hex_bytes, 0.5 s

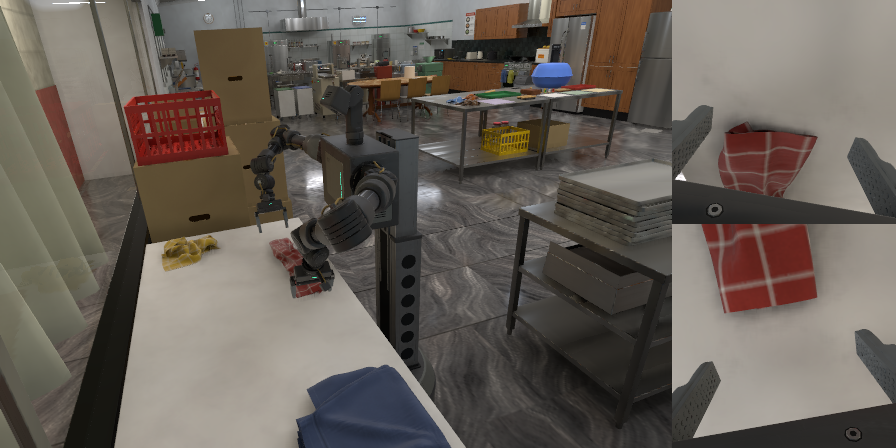R -321 753 1727, 14 91 -38, -94 0 -35, 110. L -121 752 1191, -11 91 39, -96 -1 -27, 110. Base. Camera 1604, -2 40 92, 100 5 0

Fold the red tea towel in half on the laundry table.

7F07E08347F881C81C0008077F18497D47E2746000800800800
